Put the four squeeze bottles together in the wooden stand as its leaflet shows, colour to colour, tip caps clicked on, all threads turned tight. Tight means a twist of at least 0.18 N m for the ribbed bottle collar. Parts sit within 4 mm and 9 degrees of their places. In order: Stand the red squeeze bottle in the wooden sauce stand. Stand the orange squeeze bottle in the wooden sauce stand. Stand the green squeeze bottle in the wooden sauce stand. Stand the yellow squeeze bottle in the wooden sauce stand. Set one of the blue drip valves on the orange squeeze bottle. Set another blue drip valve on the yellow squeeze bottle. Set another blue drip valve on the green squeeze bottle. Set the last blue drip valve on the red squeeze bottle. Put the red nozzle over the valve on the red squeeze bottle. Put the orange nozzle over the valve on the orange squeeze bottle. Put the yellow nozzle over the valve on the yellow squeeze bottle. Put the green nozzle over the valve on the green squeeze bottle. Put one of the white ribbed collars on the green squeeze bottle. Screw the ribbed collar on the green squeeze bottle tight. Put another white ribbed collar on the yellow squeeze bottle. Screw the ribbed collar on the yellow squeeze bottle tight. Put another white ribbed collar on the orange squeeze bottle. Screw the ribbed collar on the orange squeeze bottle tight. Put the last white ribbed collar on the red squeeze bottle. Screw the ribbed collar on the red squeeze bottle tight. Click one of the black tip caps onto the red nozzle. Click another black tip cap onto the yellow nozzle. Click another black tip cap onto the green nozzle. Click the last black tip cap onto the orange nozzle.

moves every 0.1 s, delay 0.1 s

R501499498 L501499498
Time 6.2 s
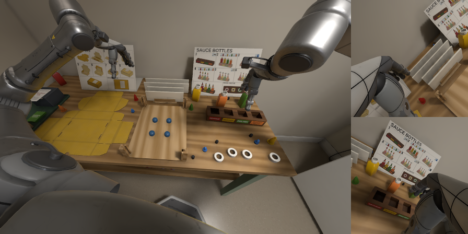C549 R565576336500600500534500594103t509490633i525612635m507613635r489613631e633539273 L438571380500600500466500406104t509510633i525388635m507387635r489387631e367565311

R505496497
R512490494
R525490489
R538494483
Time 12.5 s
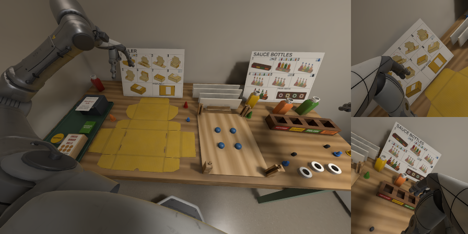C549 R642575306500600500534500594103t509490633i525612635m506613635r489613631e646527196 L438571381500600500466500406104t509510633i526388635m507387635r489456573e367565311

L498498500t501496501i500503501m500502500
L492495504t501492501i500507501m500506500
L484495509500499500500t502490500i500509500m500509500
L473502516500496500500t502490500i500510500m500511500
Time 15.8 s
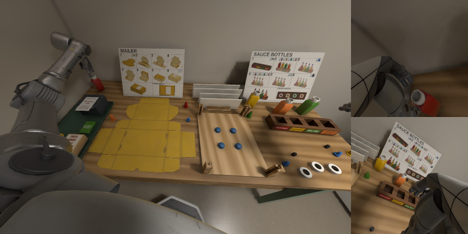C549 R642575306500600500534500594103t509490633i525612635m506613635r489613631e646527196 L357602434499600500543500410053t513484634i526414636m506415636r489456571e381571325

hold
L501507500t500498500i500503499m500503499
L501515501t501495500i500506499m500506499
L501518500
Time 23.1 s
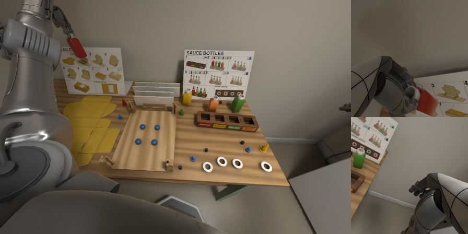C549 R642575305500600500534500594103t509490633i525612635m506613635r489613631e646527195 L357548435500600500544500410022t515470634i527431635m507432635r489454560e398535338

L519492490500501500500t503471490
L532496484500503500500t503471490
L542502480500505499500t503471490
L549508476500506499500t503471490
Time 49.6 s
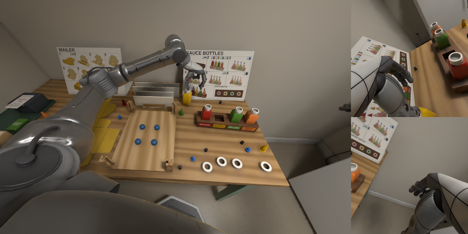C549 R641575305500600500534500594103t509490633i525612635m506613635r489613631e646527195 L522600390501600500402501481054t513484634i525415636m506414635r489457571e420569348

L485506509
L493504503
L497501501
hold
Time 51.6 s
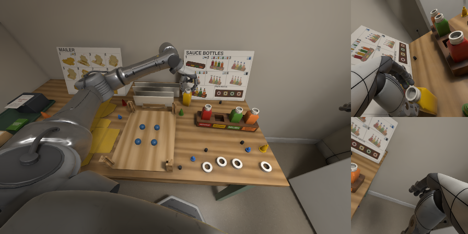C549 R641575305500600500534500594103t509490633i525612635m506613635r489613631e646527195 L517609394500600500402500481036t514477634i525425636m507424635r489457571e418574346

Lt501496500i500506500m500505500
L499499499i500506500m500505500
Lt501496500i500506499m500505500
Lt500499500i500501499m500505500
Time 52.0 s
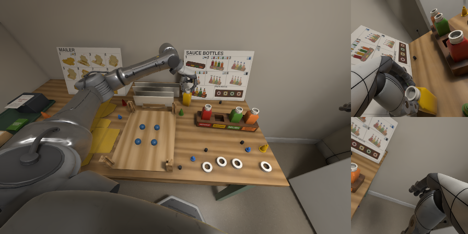C549 R641575305500600500534500594103t509490633i525612635m506613635r489613631e645527195 L517609394500600500402500481027t515474634i526431636m507430635r489457571e418574347

Lt500501500m500505500
Lm500505500
Lt501491498i499505499m500503498
L498500499t502478494i499510497m499507496r500499497
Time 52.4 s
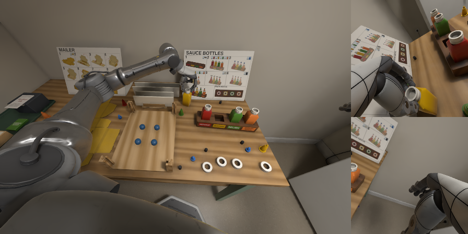C549 R641575305500600500534500594103t509490633i525612635m506613635r489613631e645527195 L517609394500600501402500481027t514475634i525431635m507433636r489457571e418574347

Lt502475493i499511497m499508496r500500497
Lt502478494r500500497
Lt502478494i498512496r500500497
Lt502478494i498513496r500500497
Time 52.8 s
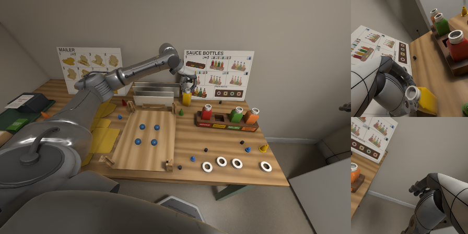C549 R641575305500600500534500594103t509490633i525612635m506613635r489613631e646527195 L517609394500600500402500481022t515471634i526431635m506434634r489457568e418574347

L499491499t502477493m500508496r500500497
L500478498t502477493i497514496m500509496r500499497
L505463494500499500500t502476492i497515495r500499497
L511453488500497500500t502473491i497517494m500511495r500499497
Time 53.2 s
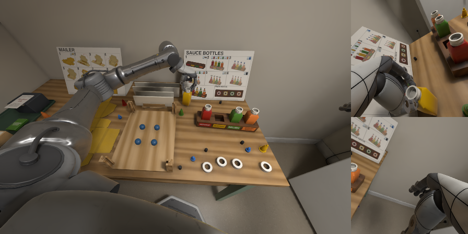C549 R641575305500600500534500594103t509490633i525612635m506613635r489613631e646527195 L518603393500600500402500480022t515471634i526431636m506434634r489456564e419570347

L519452480500496500500t502471490i497518494r500499498
L525456474500495500500t502472490
L530463469500494500500t502471490r500499499
L533468467500494499500t502472490r499499499
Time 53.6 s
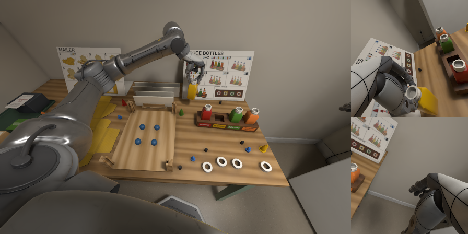C549 R641575305500600500534500594103t509490633i525612635m506613635r489613631e646527195 L526585385500600500403500474022t515470634i526431636m507434634r489455561e425562350

L534472465500494499500t502472490
L534473464500494500500t502472490i497518493
L535476463500494500500t502472490e534482505
L536479463500495500500t502472490
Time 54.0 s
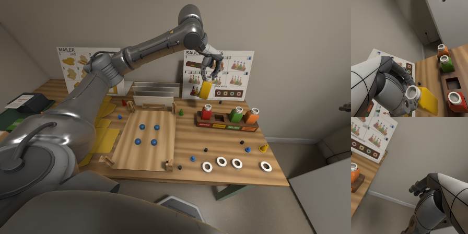C549 R641575305500600500534500594103t509490633i525612635m506613635r489613631e645527195 L541574371500600501406500465021t515470634i527431636m507434635r488454560e437555352

L533489466500495499500t502472490
L529501469500495499500t502472490
L522518476500496500500t502472490
L516532482500496500500t502472490
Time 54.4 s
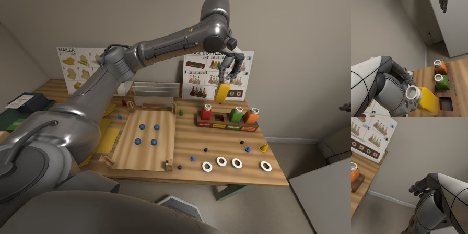C549 R641575305500600500534500594103t509490633i525612635m506613635r489613631e645527196 L555572357500600501409500458021t515470634i527432635m507434634r488454560e449554353

L509541489499496499500t502472490
L503542494500497499500t502472490
L499535498500498500500t502472490
L499526498t502472490i496518493
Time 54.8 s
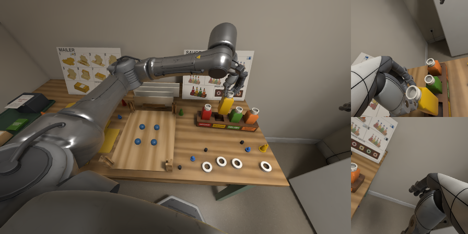C549 R641575305500600500534500594103t509490633i525612635m506613635r489613631e645527195 L558589353500600500411500454021t515470634i527432635m507434634r488454560e450565352

L499515499t502472490
Lt502472490
Lt502472490
L498498499t502472490
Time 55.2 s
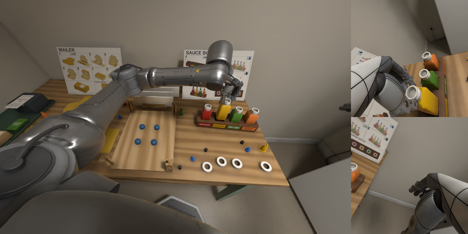C549 R641575305500600500534500594103t509490633i525612635m506613635r489613631e645527195 L559594353500600500411500454021t515470634i526431635m507434634r488454560e450568351

Lt502472490
L498501500501498499500t502472490m499510496
L497505501503496499500t502472490
L496510501503496499500t502472490i496519493
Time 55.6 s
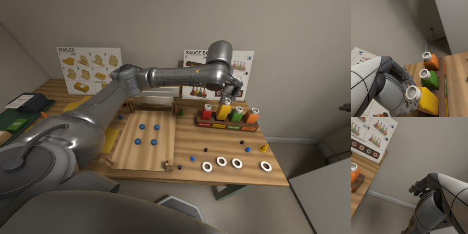C549 R641575305500600500534500594103t509490633i525612635m506613635r489613631e645527196 L558595354501600501412501452021t515470634i526431635m507434635r488454560e450569351

L497513500t502472490
L498515499t502472490
L499516499t502472490
L499515499t502472490
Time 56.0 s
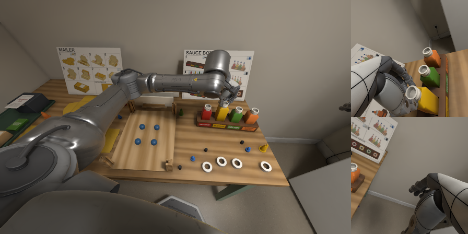C549 R641575305500600500534500594103t509490633i525612635m506613635r489613631e645527196 L558602354501600503414502450021t515471634i525431635m506435635r488454560e449574350

L499514499t502472490
L498509499t502472490
Lt502472490
Lt502472490
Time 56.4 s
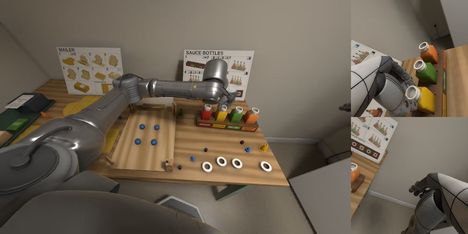C549 R641575305500600500534500594103t509490633i525612635m506613635r489613631e645527196 L558606354501600503414502450021t515471634i525431635m506435635r488454560e448577350

Lt502472490
Lt501473491i497518493m500509496
L499499500t500487496i499509497m500504498
Lt500501500i501500500m500500501
Li500499500m500499500
hold
Lt500499500i499499500m500499500
Lt500501500i500499500m500498500
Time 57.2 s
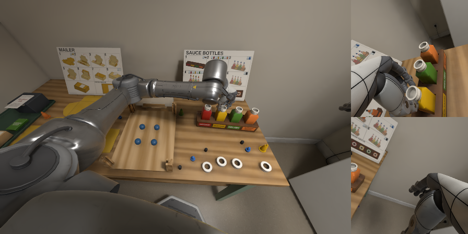C549 R641575306500600500534500594103t509490633i525612635m506613635r489613631e645527196 L558606354501600503414502450026t515473634i525429636m506433635r488454560e449577350

Lt499504500i500494500m500493500r500500501
Lt499508500i500491500m500488500r500502505
Lt499506500r501503507
Lt500502500r501502507
Lt500499500r501501506
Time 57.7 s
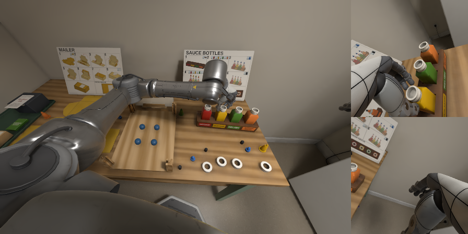C549 R641575306500600500534500594103t509490633i525612635m506613635r489613631e645527196 L558606354501600503414502450043t514480634i525420636m506422635r489456566e449577350

L499492498m501499500r500500504
L501481496t500499500e504486503
L505476488500502500500
L511479478500505500500
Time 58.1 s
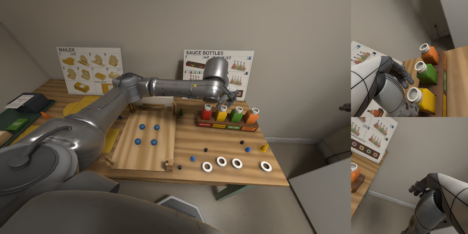C549 R641575305500600500534500594103t509490633i525612635m506613635r489613631e645527195 L559602353501600503414503450042t514479634i525420636m507420635r489457571e450572351

L518488468500509500500
L523496460499511500500
L526504456499513500500
L526508455499514500500
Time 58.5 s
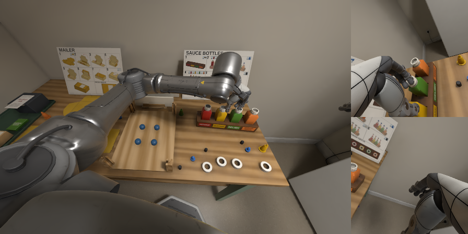C549 R641576305500600500534500594103t509490633i525612635m506613635r489613631e645527196 L567598339501600502408502461042t514478634i525420636m507420635r489457571e461572350

L525512455499514501500
L524516456499514501500
L523523460499514500500
L520530464499514499500
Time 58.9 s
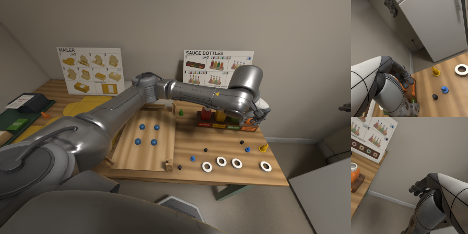C549 R641576306500600500534500594103t509490633i525612635m506613635r489613631e645527196 L578605321500600501402500481042t514478634i525420636m507420635r489457571e473575346

L515534473499512499500
L509535483499509500500i500501500
L503531492499505500500
L500524496500503499500e498513496
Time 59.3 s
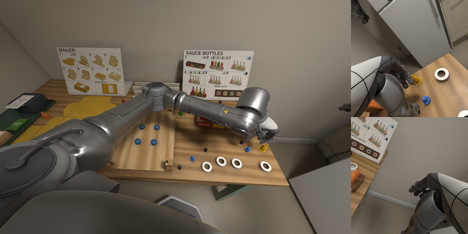C549 R641576306500600500534500594103t509490633i525612635m506613635r489613631e645527196 L584620311499600500400499497042t514478634i525420636m507420635r489457571e477584342

L499514499
L498506500
hold
hold
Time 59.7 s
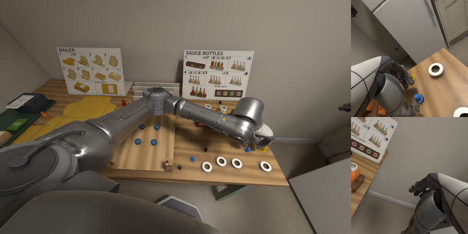C549 R641576306500600500534500594103t509490633i525612635m506613635r489613631e645527196 L584624311500600500400500498042t514478634i525421636m507420635r489457571e476586342

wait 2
L499506500t500498500i500503500m500502500
L499512500t501495500i500506500m500505500
L499514500
L499511500t501496500i500506500m500505500
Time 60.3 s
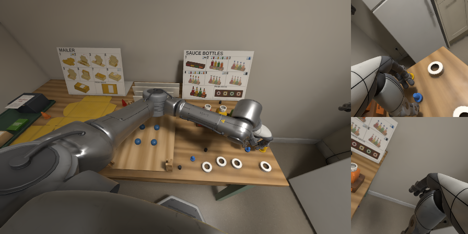C549 R641576306500600500534500594103t509490633i525612635m506613635r489613631e645527196 L584628311500600500400500498033t514475634i525426636m507424635r489457571e475588341

L499506499t501497500i500506500m500505500
L499501499500500500500t501497500i500506500m500505500
Lt501497500i500506500m500505500
Lt501497500i500506500m500505500
